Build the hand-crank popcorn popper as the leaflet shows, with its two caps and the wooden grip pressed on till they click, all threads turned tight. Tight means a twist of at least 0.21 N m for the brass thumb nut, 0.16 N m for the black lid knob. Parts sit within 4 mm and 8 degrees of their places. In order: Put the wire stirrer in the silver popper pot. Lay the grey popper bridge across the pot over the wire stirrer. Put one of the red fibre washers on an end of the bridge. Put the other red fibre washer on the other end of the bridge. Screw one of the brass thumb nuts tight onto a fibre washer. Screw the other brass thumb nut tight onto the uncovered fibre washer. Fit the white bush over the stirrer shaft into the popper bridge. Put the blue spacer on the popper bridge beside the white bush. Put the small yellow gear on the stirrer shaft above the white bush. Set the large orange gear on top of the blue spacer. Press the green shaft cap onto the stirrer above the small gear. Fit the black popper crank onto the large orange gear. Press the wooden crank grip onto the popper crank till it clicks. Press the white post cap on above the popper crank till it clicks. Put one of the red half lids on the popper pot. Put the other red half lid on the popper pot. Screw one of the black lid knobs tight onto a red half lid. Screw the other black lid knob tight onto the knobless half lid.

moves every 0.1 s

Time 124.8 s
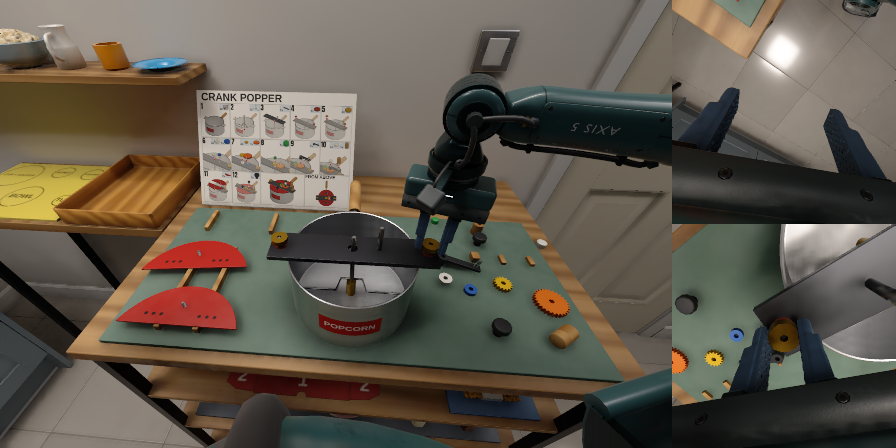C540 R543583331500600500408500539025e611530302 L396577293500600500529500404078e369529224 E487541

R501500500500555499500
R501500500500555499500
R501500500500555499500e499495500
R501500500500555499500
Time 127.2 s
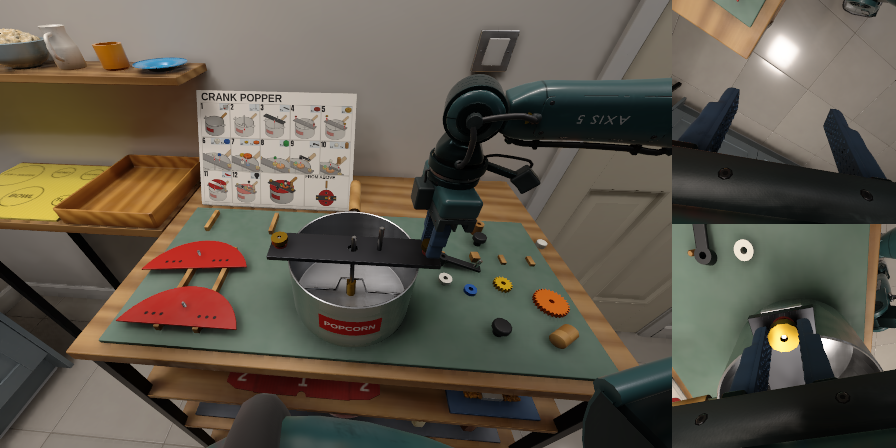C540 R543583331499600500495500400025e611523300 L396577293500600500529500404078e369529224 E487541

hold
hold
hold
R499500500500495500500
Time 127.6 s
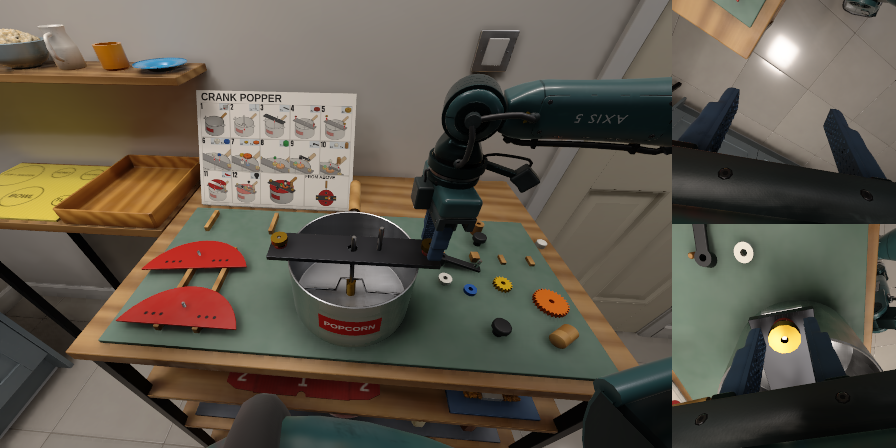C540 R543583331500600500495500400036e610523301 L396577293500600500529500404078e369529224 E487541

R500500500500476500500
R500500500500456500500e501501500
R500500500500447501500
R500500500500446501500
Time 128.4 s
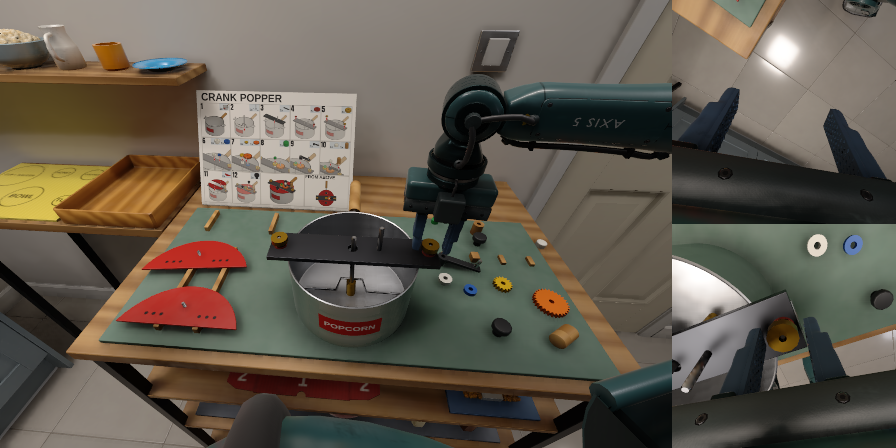C540 R543583331500600500599500487036e611525301 L396577293500600500529500404078e369529224 E487541

R500500500499445501500
R500500500500445500500e499501501
R500500500500445500500
R499500500500445500500
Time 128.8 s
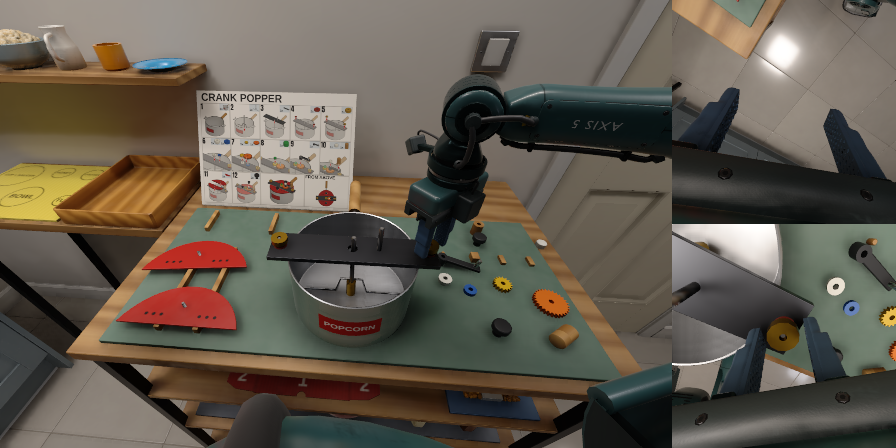C540 R543583331500600500576500565036e611527302 L396577294500600500529500404078e369529224 E487541

R500500500500446501500e500502500
R500500500500445501500
R500500500500445500500
R500500500500445500500
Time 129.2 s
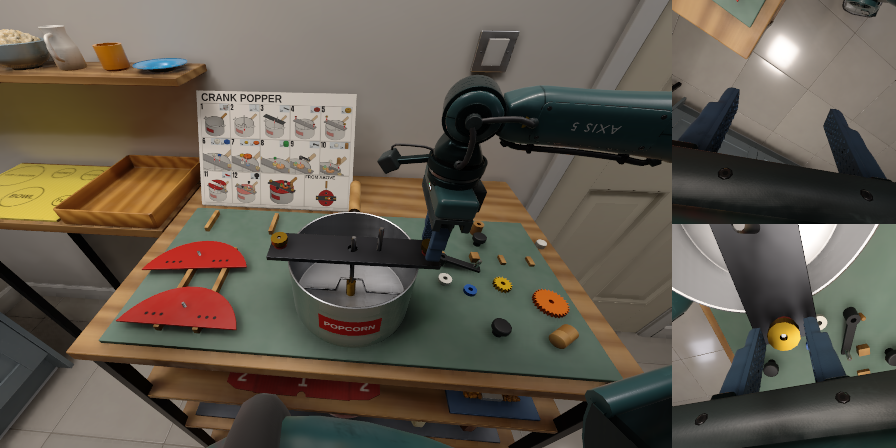C540 R543583331500600500503500600036e611529302 L396577293500600500529500404078e369529224 E487541

R500500500500445500500e500501500
R500500499499445500500
R500500500499445500500
R500500500500445501500e500502500
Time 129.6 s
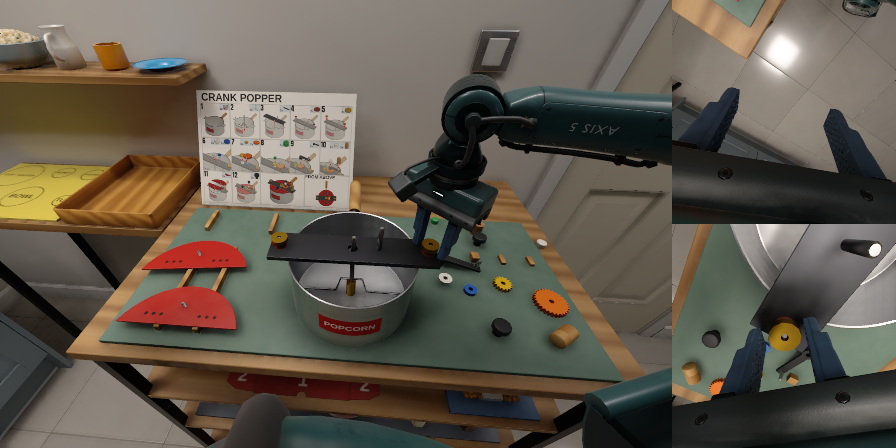C540 R543583331500600500435500576036e611530302 L396577293500600500529500404078e369529224 E487541

R500500500500446501500
R500500500500446500500
R500500500500445500500
R500500500500445500500e500500500
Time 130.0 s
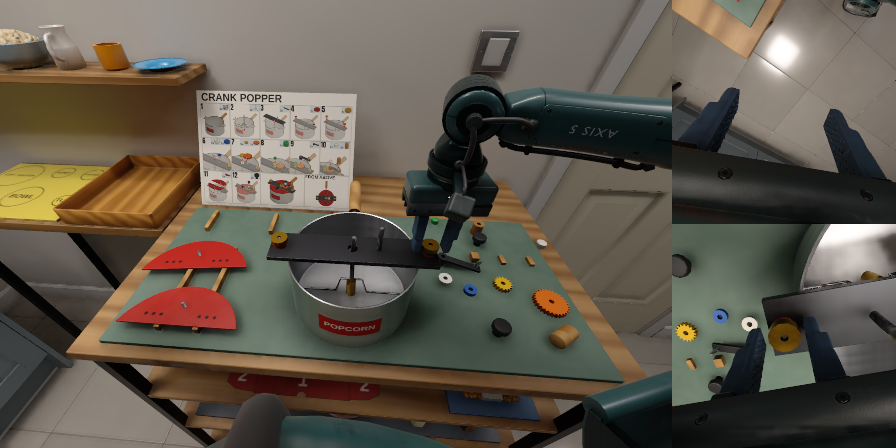C540 R543583331500600500400500493036e611531302 L396577293500600500529500404078e369529224 E487541

R500500500500445500500
R500500500499449500500
R500500500499469500500
R500500500500489500500
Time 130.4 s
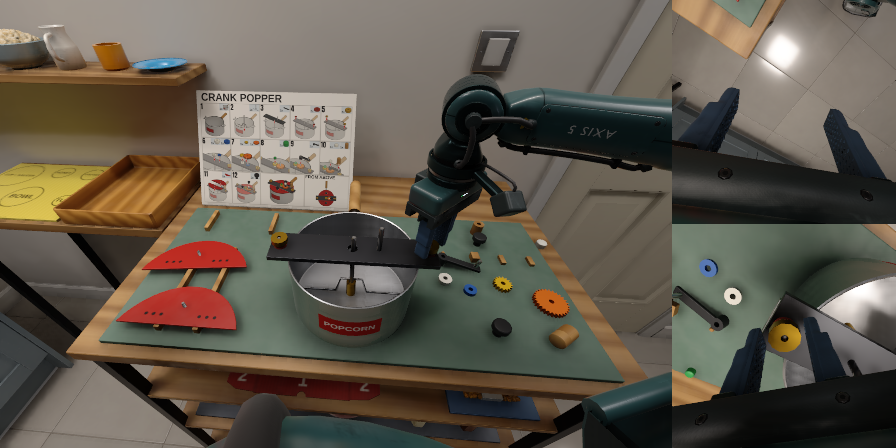C540 R543583331500600500421500438036e611532302 L396577293500600500529500404078e369529224 E487541

hold
R500500500500500500464
hold
hold
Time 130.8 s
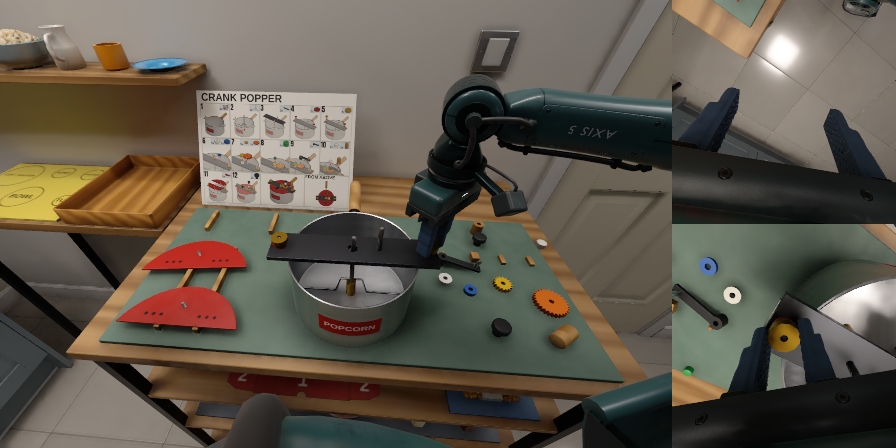C540 R543583331500600500422500438026e611532302 L396577293500600500529500404078e369529224 E487541

hold
R500500500500504500500
R500500500500523500500
R500500500500544500500e500496499
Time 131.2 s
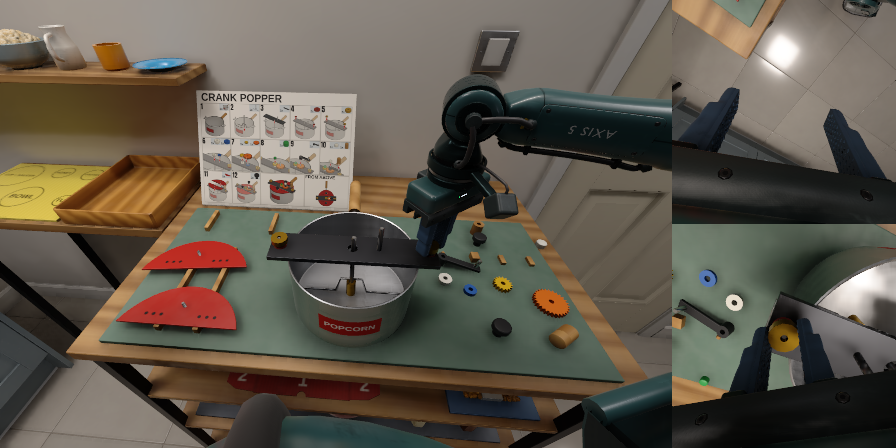C540 R543583331500600500409500459025e611532302 L396577293500600500529500404078e369529224 E487541

R500500500500553500500
R500500500500555499500
R501500500500555499500
R501500500500555499500e500495499
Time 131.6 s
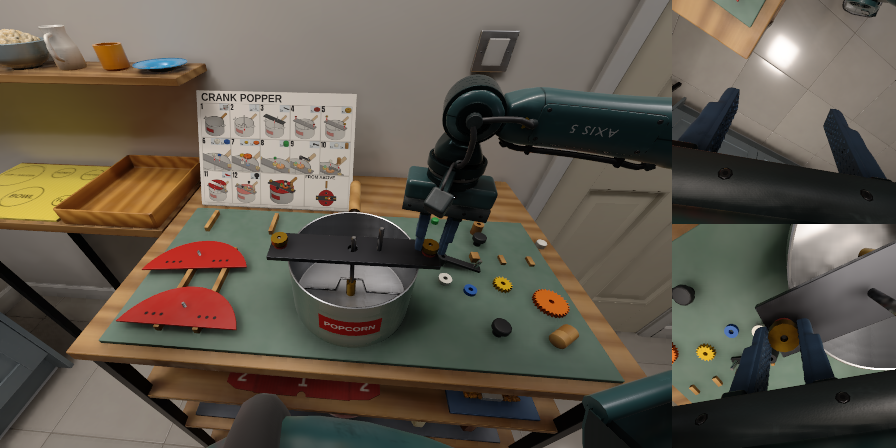C540 R543583331499600500408500539025e611531302 L396577293500600500529500404078e369529224 E487541

R501500500500555499500
R501500500500555499500
R501500500500555498500
R501500500500555498500e499495500
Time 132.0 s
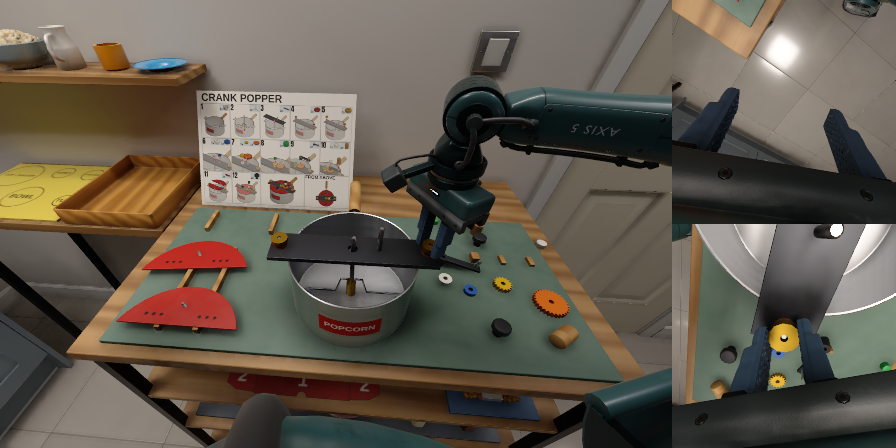C540 R543583331500600500467500595025e611530302 L396577293500600500529500404078e369529224 E487541

R501500500500555499500
R501500500500555499500
R501500500500555499500e499495500
R501500500500555499500
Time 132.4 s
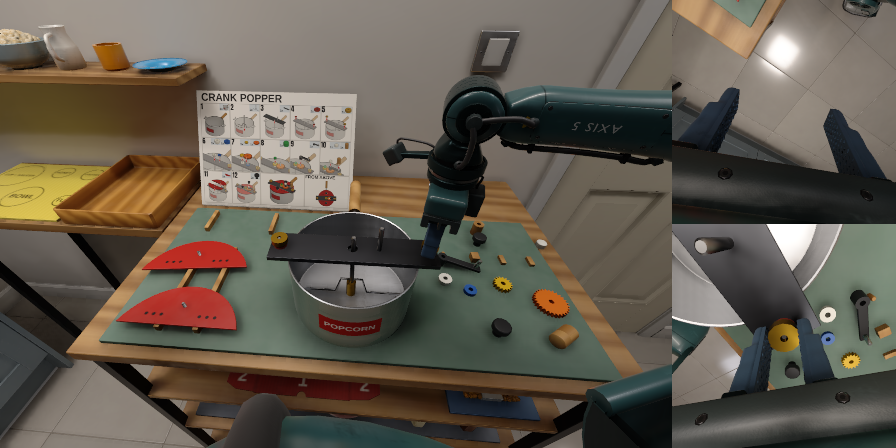C540 R543584331499600501549500587025e611528302 L396577294500600500529500404078e369529224 E487541

R501500500499555499500
R501500499499554499500
R501500499500555499500e499495499
R501500499500555499500
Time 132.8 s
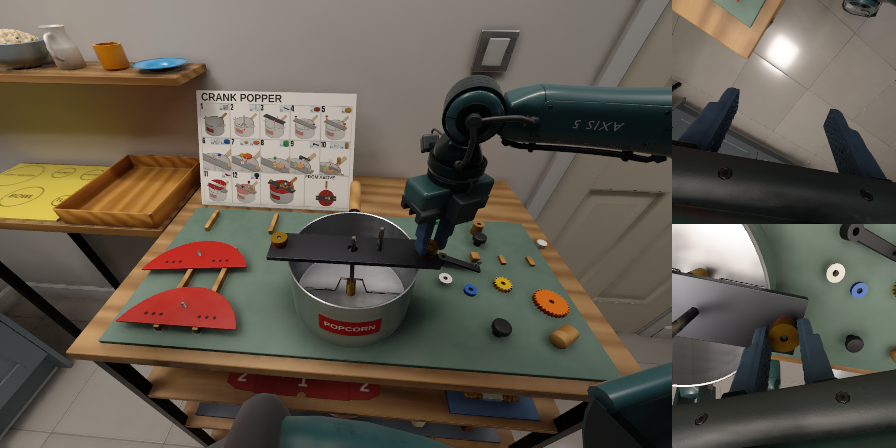C540 R543583331500600500594500533025e611527301 L396577293500600500529500404078e369529224 E487541

R501500499500555499500
R501500499500555499500e498495500
R501500499500555499500
R501500499500555499500
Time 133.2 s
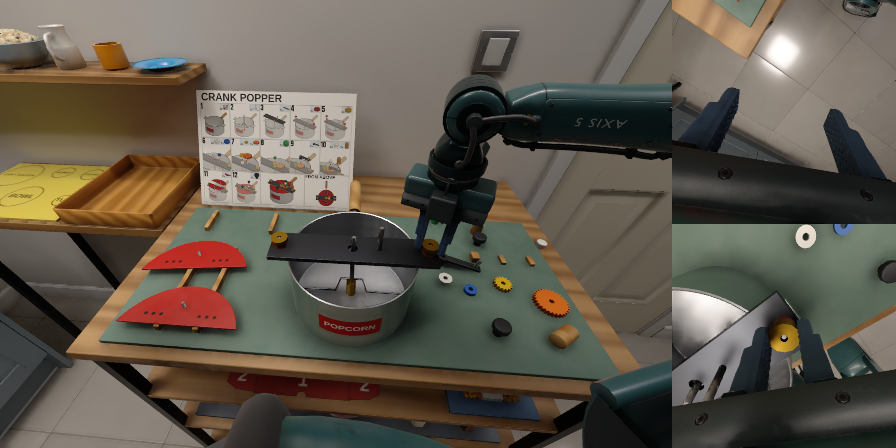C540 R543583331499600501582501443025e611525301 L396577293500600500529500404078e369529224 E487541

R501500499499555499500e498495500
R501500499499555499500
R501500500500554499500
R501500500500551499500
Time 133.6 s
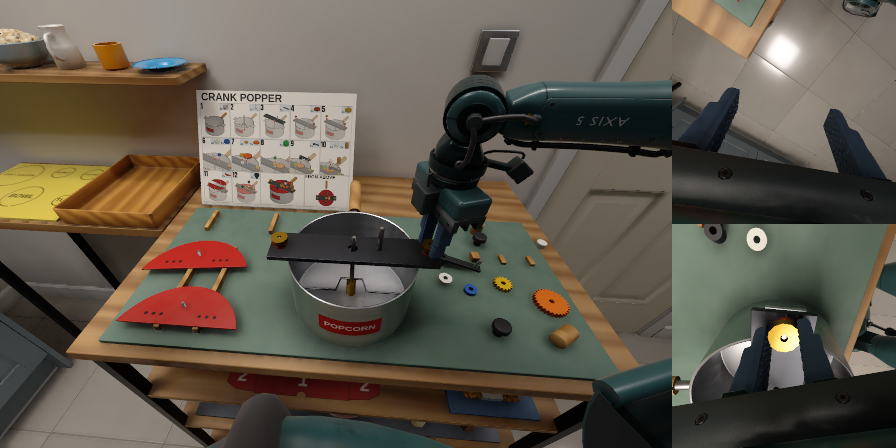C540 R543583331499600501514501401025e611524301 L396577293500600500529500404078e369529224 E487541

R501500500499532499500
hold
hold
R501500500500500500500
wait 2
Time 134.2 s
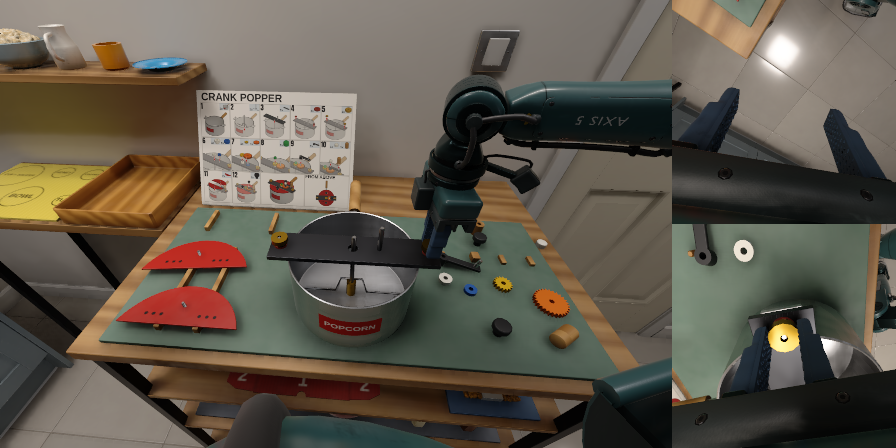C540 R543583331500600500495500400025e611524301 L396577293500600500529500404078e369529224 E487541

R500500500500500500511
hold
hold
R500500500
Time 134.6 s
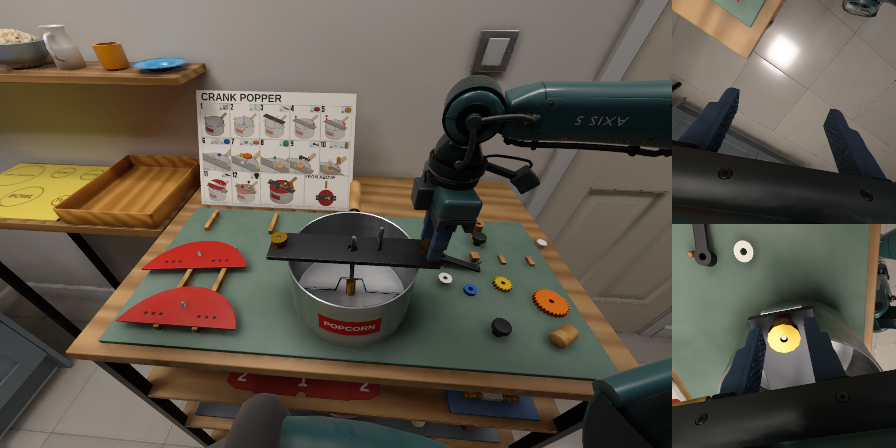C540 R543583331500600500495500400036e611524301 L396577293500600500529500404078e369529224 E487541

R500500500500496500500
R500500500500476500500e499498500
R500500500500456500500
R500500500500447500500
